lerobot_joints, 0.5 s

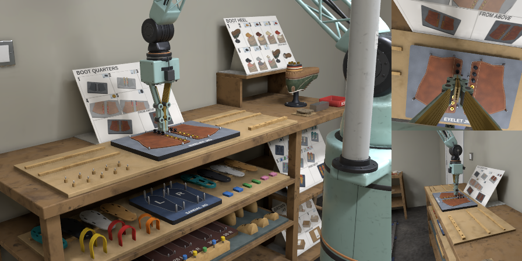R joints -2 44 102 -1 33 3, 811 22 67, 0 -1 -100, -1 -100 1, 0. Torso joints 161. Camera -432 1061 477, 69 -67 -26, -70 -71 -2
{"j1.pos": -1.9, "j2.pos": 44.2, "j3.pos": 102.4, "j4.pos": -1.0, "j5.pos": 33.4, "j6.pos": 3.0, "grip.pos": 0, "t1.pos": 161.1}

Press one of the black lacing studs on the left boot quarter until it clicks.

{"j1.pos": -1.8, "j2.pos": 45.8, "j3.pos": 102.3, "j4.pos": -0.2, "j5.pos": 32.0, "j6.pos": 2.3, "grip.pos": 0, "t1.pos": 160.8}
